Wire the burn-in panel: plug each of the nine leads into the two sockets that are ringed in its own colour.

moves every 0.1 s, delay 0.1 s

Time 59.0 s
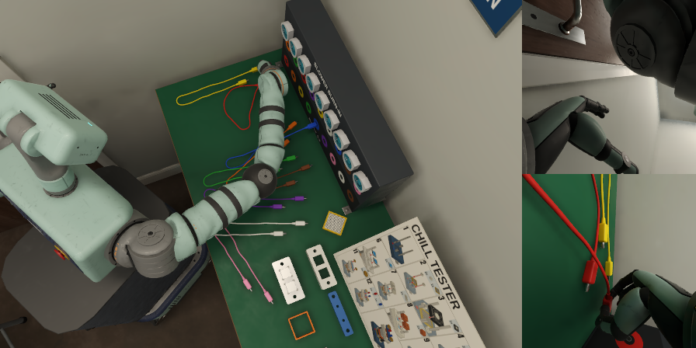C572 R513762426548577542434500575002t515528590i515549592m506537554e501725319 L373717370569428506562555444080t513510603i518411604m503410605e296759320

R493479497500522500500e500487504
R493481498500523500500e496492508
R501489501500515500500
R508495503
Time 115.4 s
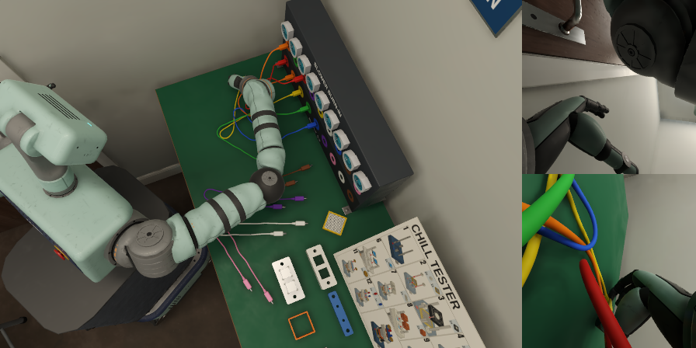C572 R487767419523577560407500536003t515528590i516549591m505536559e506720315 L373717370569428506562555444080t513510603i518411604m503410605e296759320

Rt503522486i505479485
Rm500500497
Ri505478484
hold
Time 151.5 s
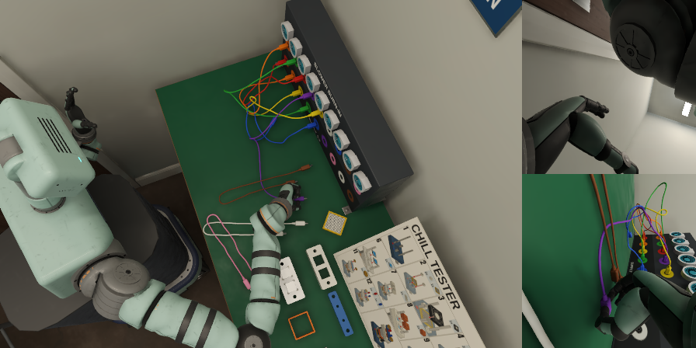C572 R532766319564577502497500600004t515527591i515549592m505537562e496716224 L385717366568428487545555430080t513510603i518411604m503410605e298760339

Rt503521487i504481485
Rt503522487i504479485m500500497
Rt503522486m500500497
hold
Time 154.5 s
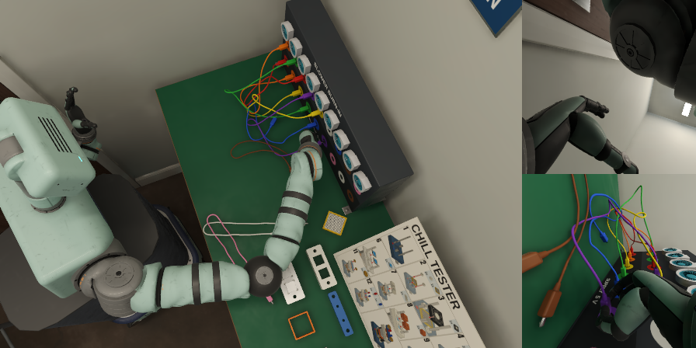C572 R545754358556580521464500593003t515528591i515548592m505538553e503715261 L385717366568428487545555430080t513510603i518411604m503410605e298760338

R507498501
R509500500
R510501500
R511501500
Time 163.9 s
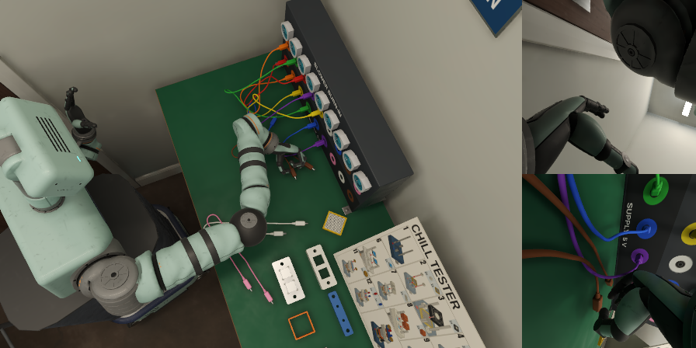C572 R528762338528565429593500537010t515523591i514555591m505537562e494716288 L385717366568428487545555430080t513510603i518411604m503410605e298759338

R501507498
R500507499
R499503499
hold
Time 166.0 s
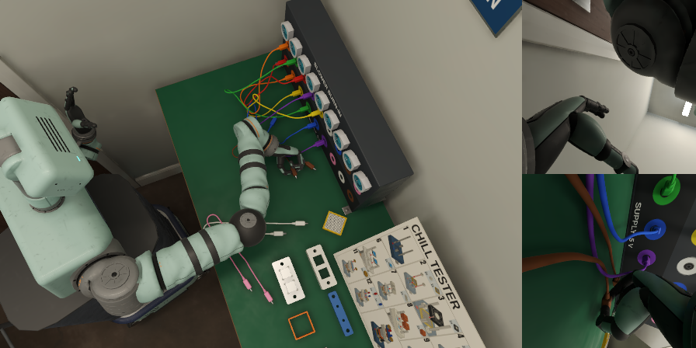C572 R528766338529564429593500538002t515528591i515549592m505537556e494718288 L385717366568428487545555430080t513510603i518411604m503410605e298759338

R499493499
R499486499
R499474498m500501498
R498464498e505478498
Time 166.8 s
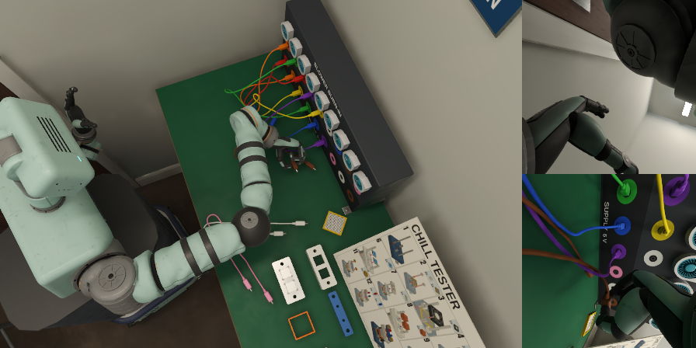C572 R527746337529564429592500538003t515528591i515549592m505538553e496702286 L385717366568428487545555430080t513510603i518411604m503410605e298759338

R499490499e499492501
hold
R500499499
hold
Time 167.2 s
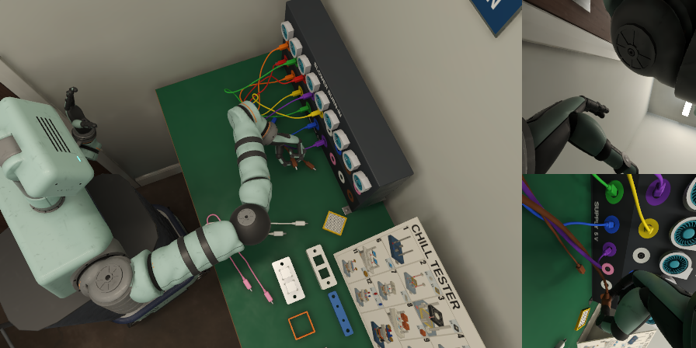C572 R526743337529564429593500538003t515528591i515549592m505538552e496699286 L385717366568428487545555430080t513510603i518411604m503410605e298759338

hold
B500499500
B497491500
B493477501
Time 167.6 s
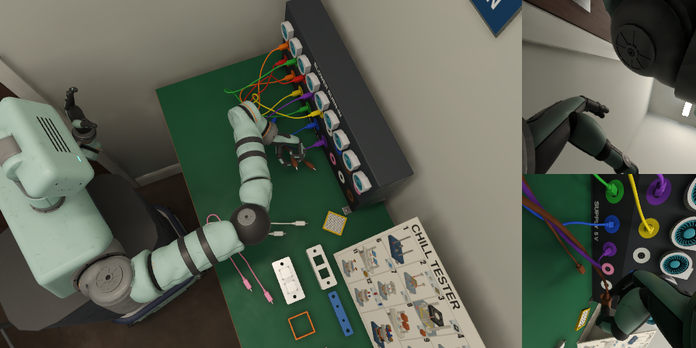C572 R526743337529564429593500538003t515528591i515549592m505538552e496699286 L385717366568428487545555429080t513510603i518411604m503410605e298759338

B489463501
B486454501
B486452501
B487457502
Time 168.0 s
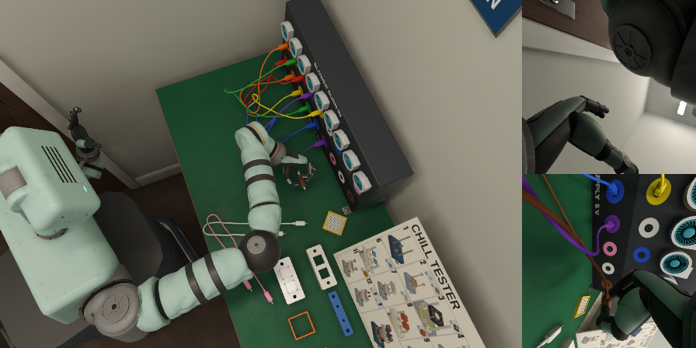C572 R533743320529564429593500538003t515528591i515549592m505538552e501699271 L391717348568428487545555430080t513510603i518411604m503410605e303759323

R497499504500500500500 B490468501
R497498504 B495484500
hold
hold
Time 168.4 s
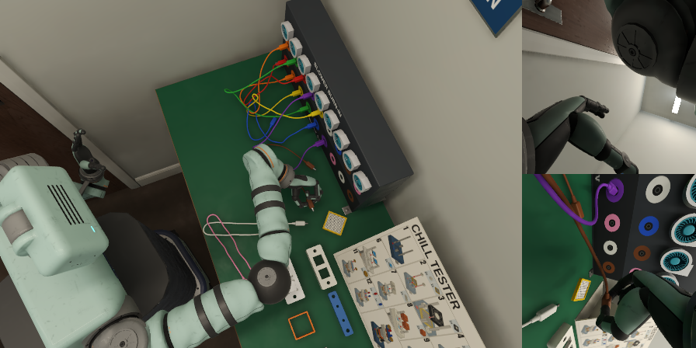C572 R537743308529565429592500538003t515528591i515549592m505538552e506700259 L395717336568428487545555430080t513510603i518411604m503410605e307759309

hold
hold
hold
hold
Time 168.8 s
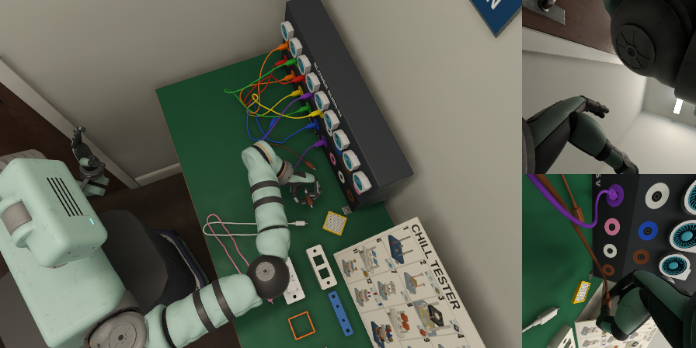C572 R536743310529564429592500538003t515528591i515549592m505538552e506699259 L394717338568428488545555430080t513510603i518411604m503410605e307759310

hold
hold
hold
hold
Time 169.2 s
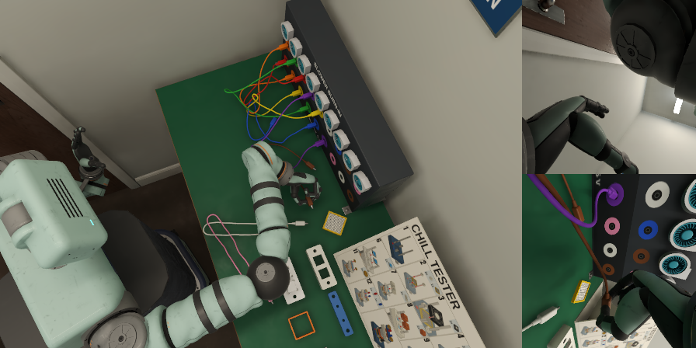C572 R536743310529564429592500538003t515528591i515549592m505538552e506699259 L394717338568428488545555430080t513510603i518411604m503410605e307759310

R502500499500496500500
R504501499500491500500
R506502499500486500500
R508503499500481500500
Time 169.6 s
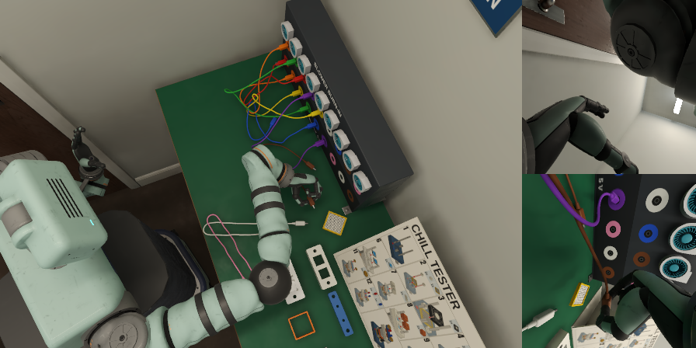C572 R538744310538564433587500550003t515528591i515549592m505538552e508702254 L394717338568428487545555430080t513510603i518411604m503410605e307759310

R509504499500476500500
R509505499501472500500
R509506498501470500500
R509506497500470499500
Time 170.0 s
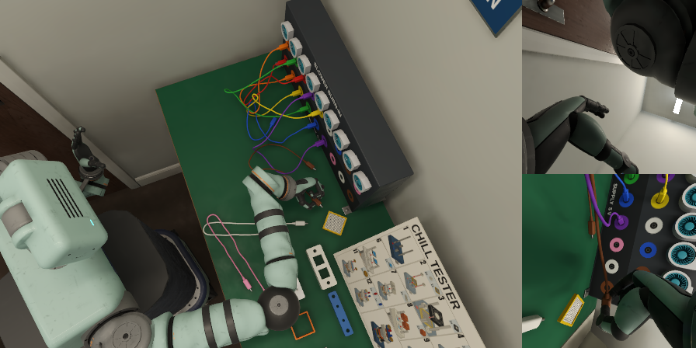C572 R543747311559565451564500577003t515528591i515549592m505538552e511705243 L394717338568428487545555430080t513510603i518411604m503410605e307759310

R508506496500470499500e504496460
R507506496500470500500e502493460
R507506496500470501500
R508506497500470501500
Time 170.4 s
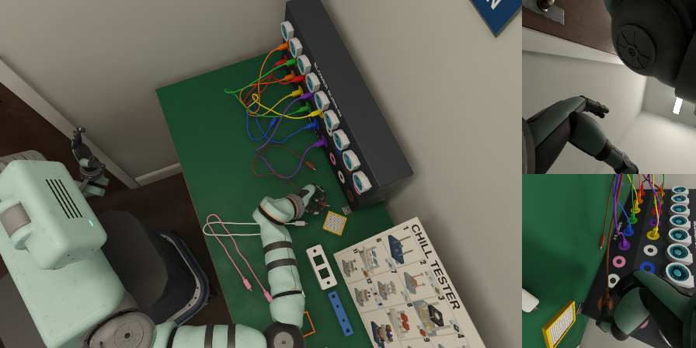C572 R547750310576564486518500598003t515528591i515549592m505538552e513704222 L394717338568428487545555430080t513510603i518411604m503410605e307759310

R510505499500469501500
R512504502500470501500
R513503503501473501500
R514502504501478501500
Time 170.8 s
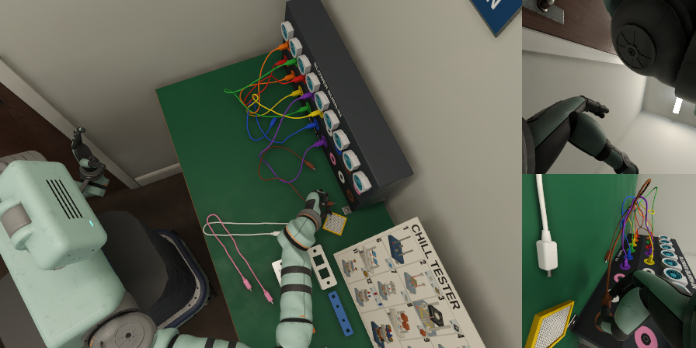C572 R552753312575564517477501597003t515528591i515549592m505538552e512701214 L394717337568428487545555430080t513510603i518411604m503410605e307759310

R515500505501488500500
R513499505501496500500
R507499502
hold
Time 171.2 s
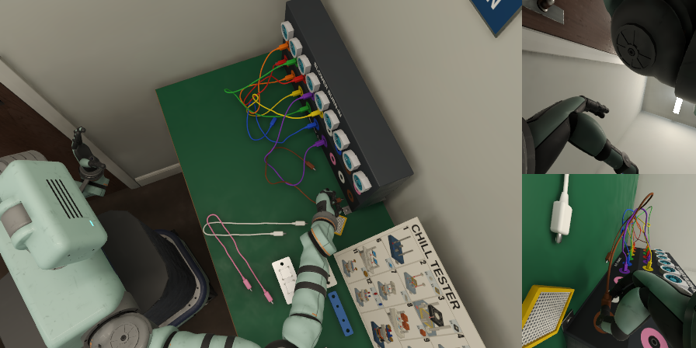C572 R558754314571564529462500592003t515528591i515549593m505538552e512694218 L394717338568428488545555430080t513510603i518411604m503410605e307759310

hold
hold
R501500502
R504500504
R505499504499500501500
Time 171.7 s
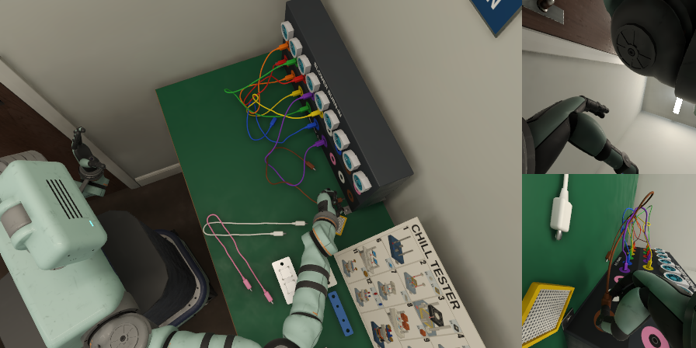C572 R559754315571564529462500593003t515528591i515549593m505538552e512694220 L394717337568428487545555430080t513510603i518411604m503410605e307759310

R506498504
R506498503
R505498502
R505498501
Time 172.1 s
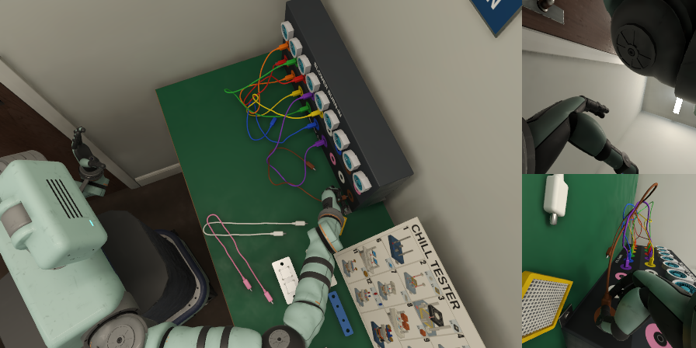C572 R561754317570565529462500593003t515528591i515549593m505538552e512689225 L394717338568428487545555430080t513510603i518411604m503410605e307759310

R505498501
R506499501
R507500501
R508500501
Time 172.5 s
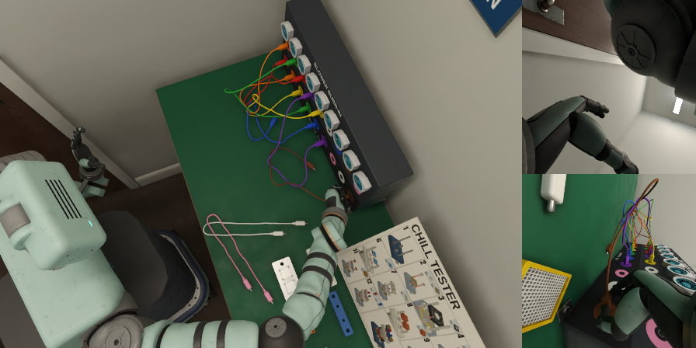C572 R564754317570565529462500592003t515528591i516549592m505538552e511686230 L394717337568428487545555430080t513510603i518411604m503410605e307759310

R507500500
R507500500
R507500500
hold
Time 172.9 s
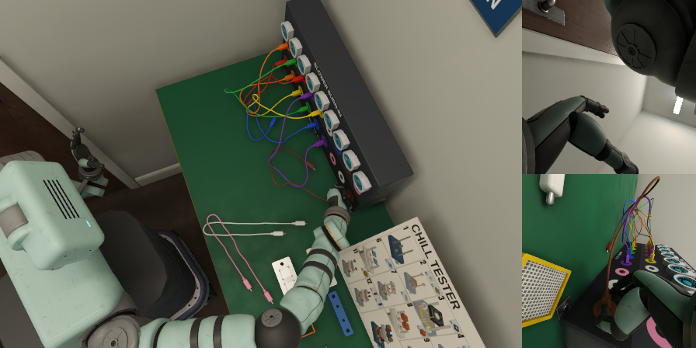C572 R565754317570565529462500592003t516528590i516549592m505538552e511685233 L394717337568428487545555430080t513510603i518411604m503410605e308760310

hold
R503500500t501513494i502487493
R500499500t499500500i500499500
R499499500500500500500t500499500i500501500
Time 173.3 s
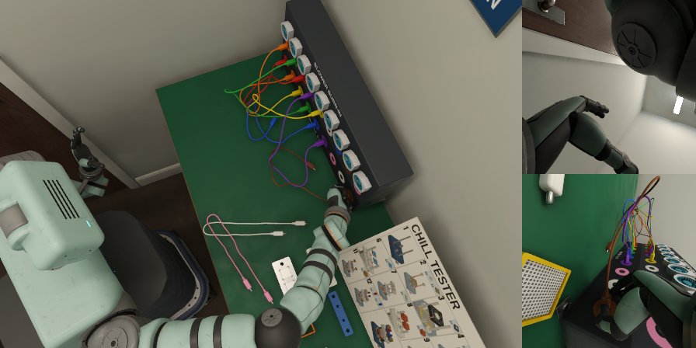C572 R565754318570565529462500592003t516528590i516549592m505538552e511685233 L394717338568428487545555430080t513510603i518411604m503410605e308760310

R499498499t500498500i500502500
R495496498t500498500i500503500
R489492496t500497500i500503500
R479489492500502501500t499492501i500508499m500499504
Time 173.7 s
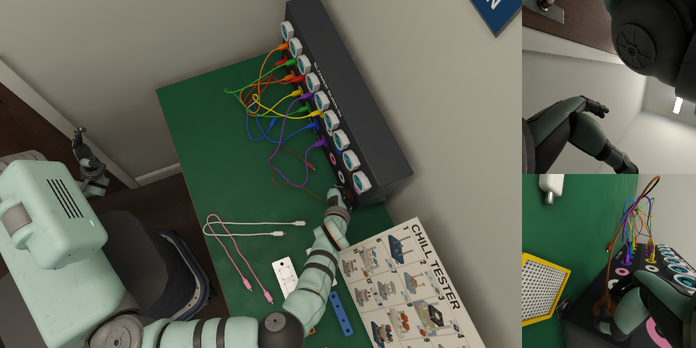C572 R564753317570565529462501592006t516526590i515551592m505538552e511685231 L395717338568428487545555430080t513510603i518411604m503410605e308759310

R470488487500504502500t498493501i499507499m500498506e503519461
R466491483499509504500t498496500m500498506e500518465
R463497481499514506500i499501500m500500505
R464502481499516507500t499501499m500501504
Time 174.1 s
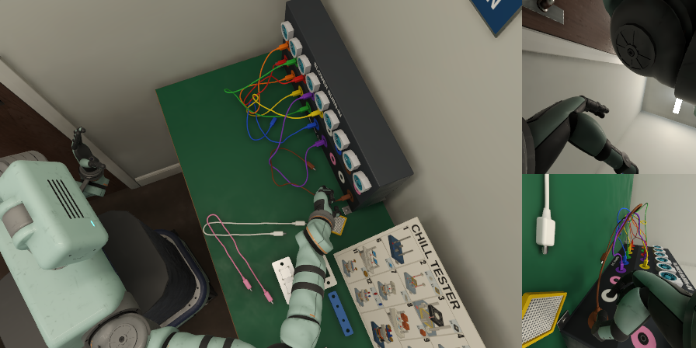C572 R551750311570569520472500596015t515519591i515559591m505536558e511693212 L394717337568428487545555430080t513510603i518411604m503410605e307759310

R465506482499516507500t500501500m500501503
R468508483499513506500m500500502
R472510484499510505500
R481510489499506503500
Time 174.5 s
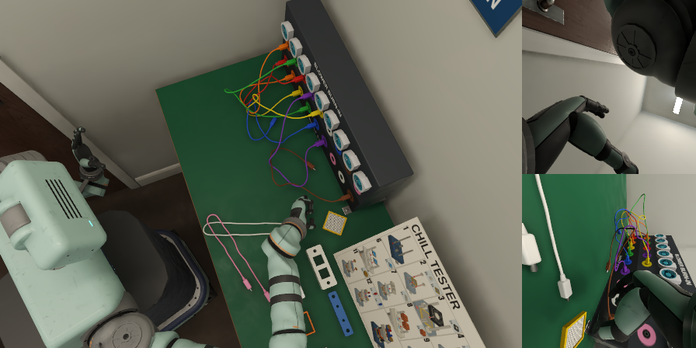C572 R537752303566575506492499600015t514520591i514558592m505537562e511696208 L394717338568428487545555430080t513510603i518411604m503410605e307759310

R490508495
R495504498
hold
hold
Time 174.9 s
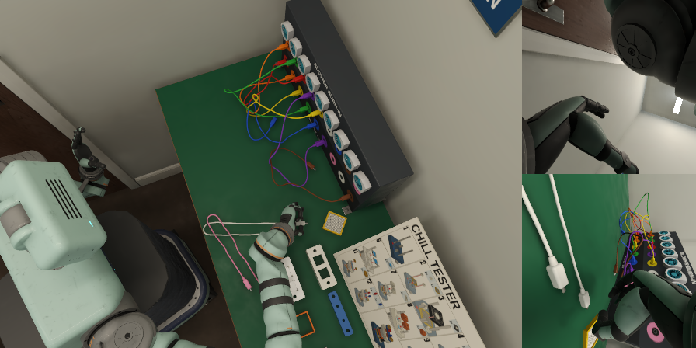C572 R532756300565576502497500600014t514520591i514558592m505536562e511698207 L394717337568428487545555430080t513510603i518411604m503410605e307759310

R499503499500501500500
R498509499
R498515500500501500500e502507505
R499519500
